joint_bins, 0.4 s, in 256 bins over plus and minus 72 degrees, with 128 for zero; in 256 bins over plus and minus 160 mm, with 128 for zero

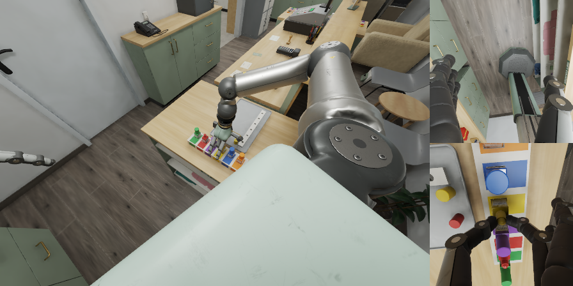R joints 88 67 -110 120 -69 -9 34, 395 -316 960, -2 6 -100, -31 95 6, 9, tips 0 -14 143, 23 79 145, 0 13 146, -23 78 145. L joints 144 40 -133 110 -74 35 -121, 491 269 1253, 0 0 -100, 0 -100 0, 126, tips 0 76 145, 23 -74 147, 0 -74 147, -23 -74 147. Torso joints 866. Base. Head -38 57. Camera 109 -43 1579, 43 -34 -84, -62 -79 0

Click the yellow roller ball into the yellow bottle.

129 129 129 129 127 128 129 23 128 127 128 128 128 128 128 130 128 128 128 128 128 128 128 129 128 128 128 255 128 128 128 128 128 128 128 128 128 128 128 128 128 128 128 128 128 128
